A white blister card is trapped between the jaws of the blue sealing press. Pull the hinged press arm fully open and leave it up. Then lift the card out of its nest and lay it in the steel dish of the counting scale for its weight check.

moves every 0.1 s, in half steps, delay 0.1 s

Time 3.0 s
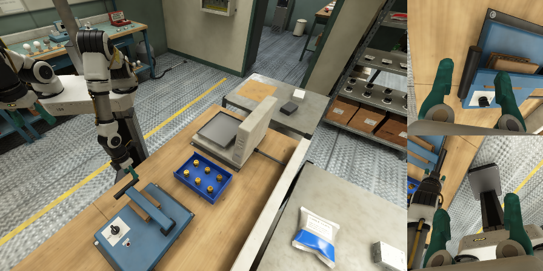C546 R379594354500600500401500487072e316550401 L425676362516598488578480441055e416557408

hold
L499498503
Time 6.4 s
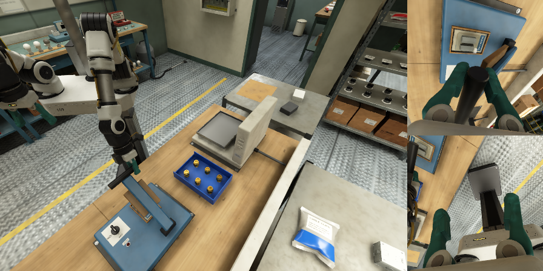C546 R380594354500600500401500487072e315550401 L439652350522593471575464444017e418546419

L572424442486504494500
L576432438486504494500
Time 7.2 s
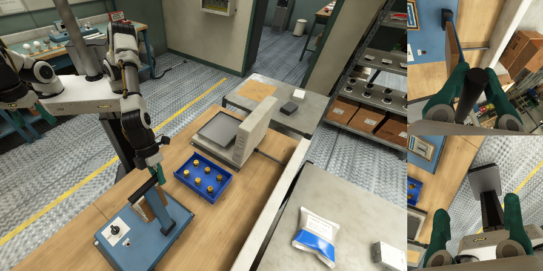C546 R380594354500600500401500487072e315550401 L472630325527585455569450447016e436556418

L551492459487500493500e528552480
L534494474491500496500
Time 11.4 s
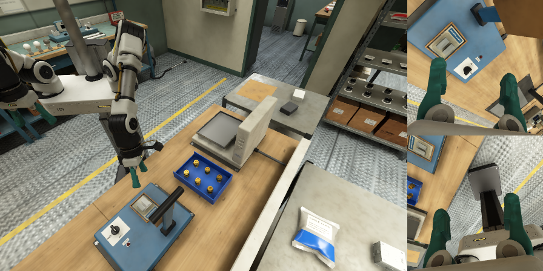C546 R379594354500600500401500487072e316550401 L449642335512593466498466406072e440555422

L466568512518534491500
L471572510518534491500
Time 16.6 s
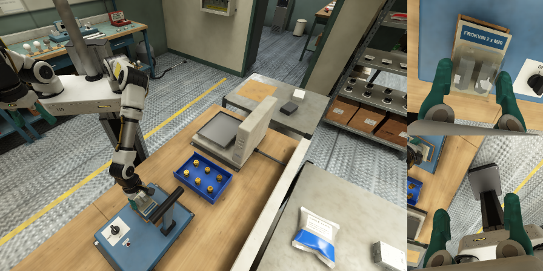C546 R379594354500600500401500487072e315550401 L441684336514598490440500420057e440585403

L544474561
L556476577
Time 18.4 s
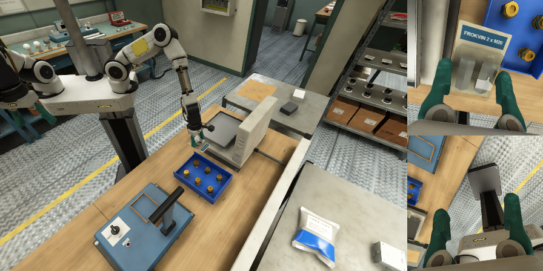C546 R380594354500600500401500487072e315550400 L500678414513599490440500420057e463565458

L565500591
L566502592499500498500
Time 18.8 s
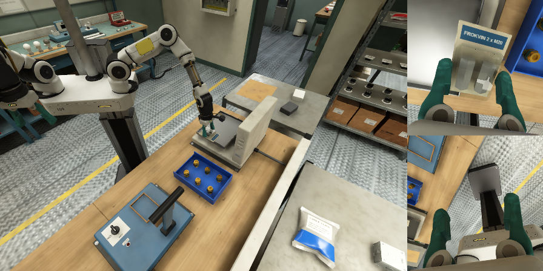C546 R380594354500600500401500487072e315550400 L513678433513599490439500420057e464571473

L565514591
L563524587
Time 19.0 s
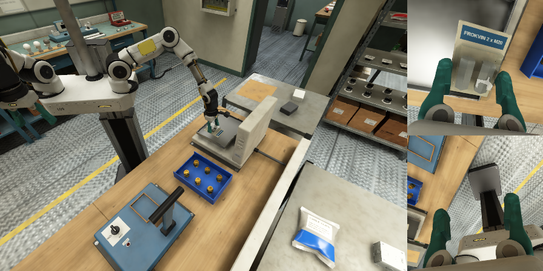C546 R380594354500600500401500487072e315550400 L520680442513599489439500420057e464575479

L558534581
L544546561
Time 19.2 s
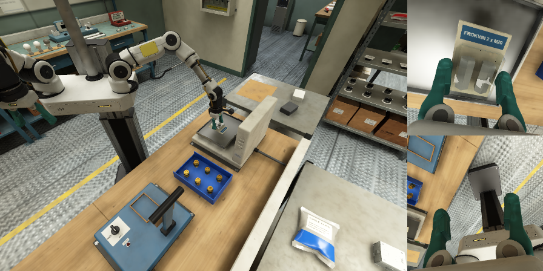C546 R380594354500600500401500487072e315550400 L527683451513599489439499420057e465581484

L526550539
L511540517
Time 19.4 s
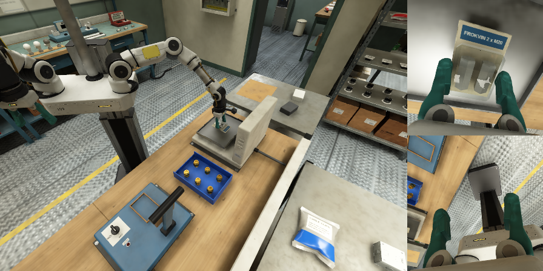C546 R380594354500600500401500487072e315550400 L531688457513599489440499420057e465588486

L502524504
hold
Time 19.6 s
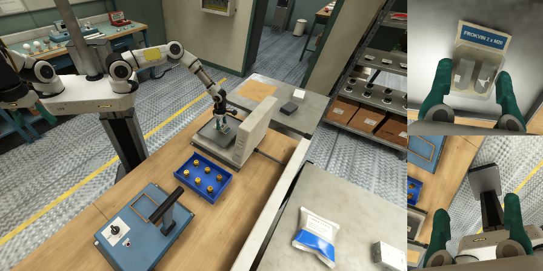C546 R380594354500600500401500487072e315550400 L532692458514599489440500420057e466592486

hold
hold
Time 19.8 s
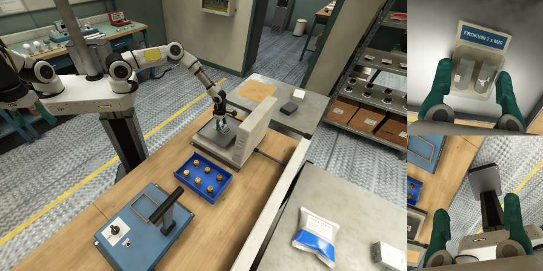C546 R379594354500600500401500487072e315550400 L532692458514599490440500420057e466593485

hold
L498498501500500500515
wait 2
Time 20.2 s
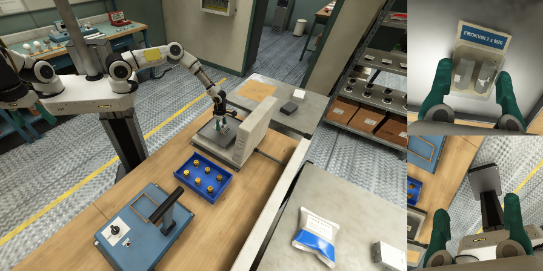C546 R380594354500600500401500487072e315550400 L532692458514599490440500420057e466593485

hold
hold
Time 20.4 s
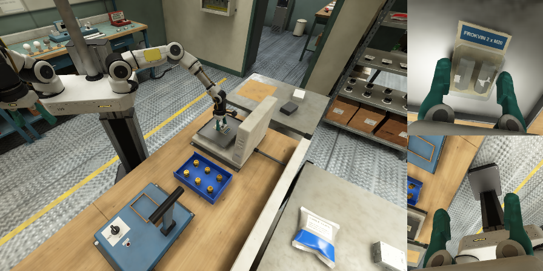C546 R380594354500600500401500487072e315550400 L532692458514599490440500420069e466593485

hold
hold
L496486502
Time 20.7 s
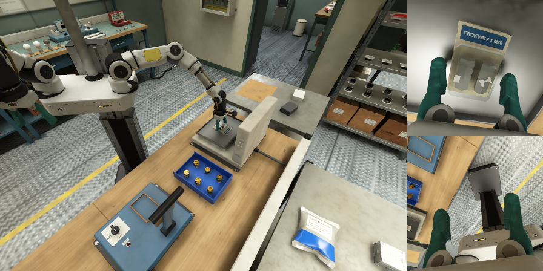C546 R380594354500600500401500487072e315550400 L532692458514599490440500420072e466593485

L496468502
L492440506
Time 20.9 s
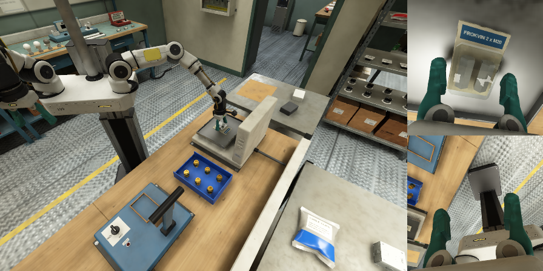C546 R380594354500600500401500487072e315550400 L532691458514599490440500420072e466593485

L487420509
L479410517
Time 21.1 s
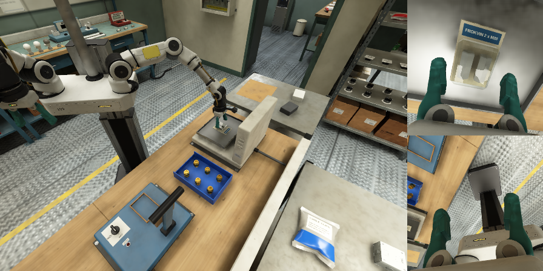C546 R380594354500600500401500487072e315550400 L531684458514598490440501420072e465588487

L476412519
L478432515
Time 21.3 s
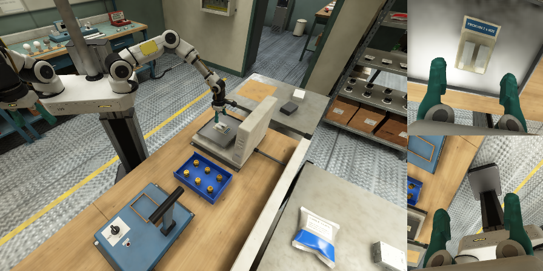C546 R379594354500600500401500487072e315550400 L529675460515598490440501420072e462581489

L487456509
L494478505
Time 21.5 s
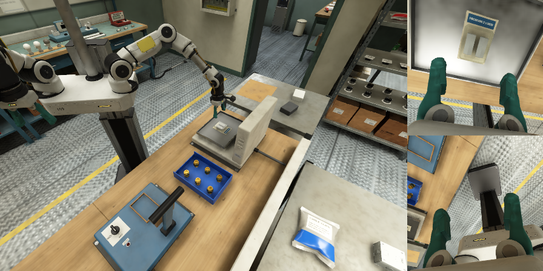C546 R379594354500600500401500487072e315550400 L527669461515598490440501420072e459575491

hold
hold
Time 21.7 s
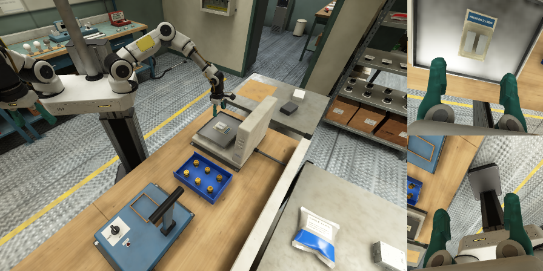C546 R379594354500600500401500487072e316550400 L527667461514598490440500420072e458574491

L496498502
hold
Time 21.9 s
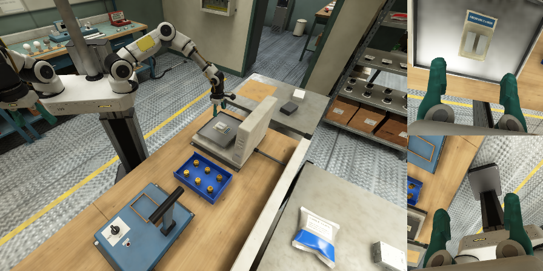C546 R380594354500600500401500487072e316550400 L527668461514599490440500420072e458574491

hold
hold
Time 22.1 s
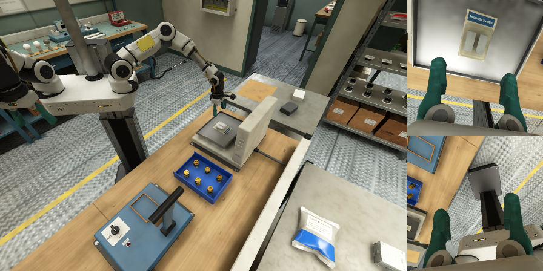C546 R380594354500600500401500487072e315550400 L527667462514599490440500420072e458574491

hold
hold
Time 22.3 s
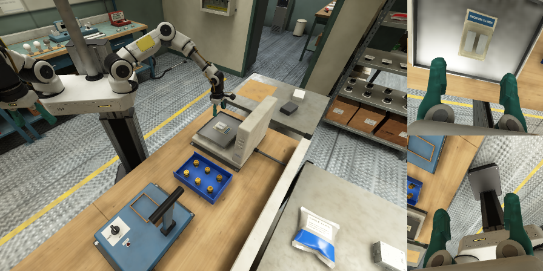C546 R379594354500600500401500487072e315550400 L527667462514599490440500420072e458574491

hold
hold
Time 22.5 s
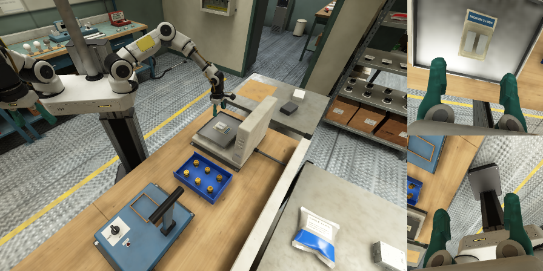C546 R380594354500600500401500487072e316550400 L527667462514599490440500420072e458574491

hold
hold
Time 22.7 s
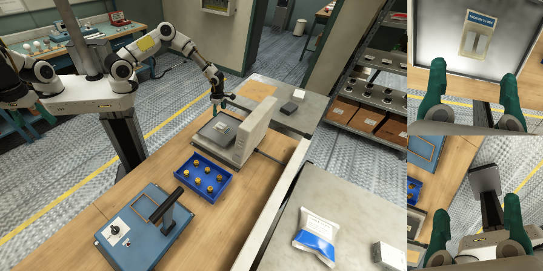C546 R380594354500600500401500487072e315550400 L527667462514599490440500420072e458574491

done
